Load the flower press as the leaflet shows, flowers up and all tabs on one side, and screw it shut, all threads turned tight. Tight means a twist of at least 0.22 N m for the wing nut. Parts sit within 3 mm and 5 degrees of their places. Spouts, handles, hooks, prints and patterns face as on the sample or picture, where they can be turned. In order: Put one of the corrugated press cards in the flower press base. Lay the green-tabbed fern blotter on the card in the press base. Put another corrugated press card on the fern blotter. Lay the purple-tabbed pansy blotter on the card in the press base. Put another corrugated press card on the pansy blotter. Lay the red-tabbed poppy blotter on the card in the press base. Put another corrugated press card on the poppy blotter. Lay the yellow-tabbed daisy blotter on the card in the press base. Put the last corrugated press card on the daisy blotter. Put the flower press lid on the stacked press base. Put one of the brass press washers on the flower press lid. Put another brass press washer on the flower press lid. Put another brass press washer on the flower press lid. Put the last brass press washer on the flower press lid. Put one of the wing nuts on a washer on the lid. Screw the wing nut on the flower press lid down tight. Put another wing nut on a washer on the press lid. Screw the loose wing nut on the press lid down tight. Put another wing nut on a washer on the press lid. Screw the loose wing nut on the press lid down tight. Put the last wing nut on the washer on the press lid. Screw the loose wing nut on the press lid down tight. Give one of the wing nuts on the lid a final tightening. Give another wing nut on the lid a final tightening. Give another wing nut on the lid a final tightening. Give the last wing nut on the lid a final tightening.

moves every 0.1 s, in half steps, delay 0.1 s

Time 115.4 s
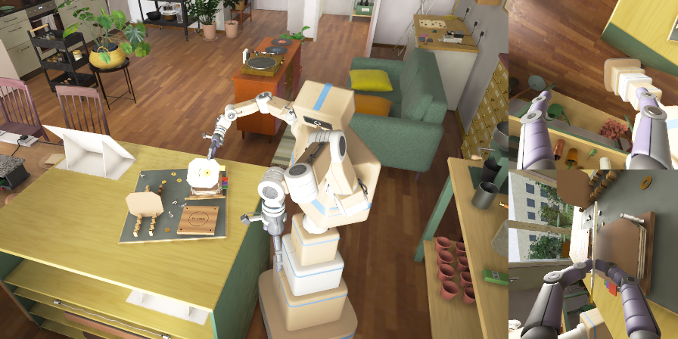C539 R433776612470544415498588547000t500494644i500507645e510719660 L507700408500600500478500597126t500575646i500426647e547641447

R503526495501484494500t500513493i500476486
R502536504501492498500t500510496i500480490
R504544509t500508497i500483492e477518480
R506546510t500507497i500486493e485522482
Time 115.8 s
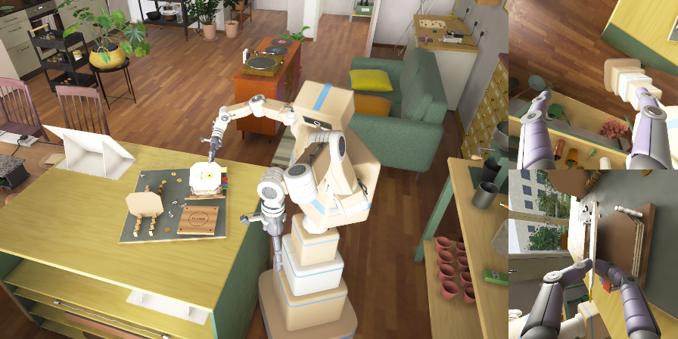C539 R434782611480545413497588547000t500493645i500507646e501721653 L507700408500600500478500597126t500575646i500426647e547641447

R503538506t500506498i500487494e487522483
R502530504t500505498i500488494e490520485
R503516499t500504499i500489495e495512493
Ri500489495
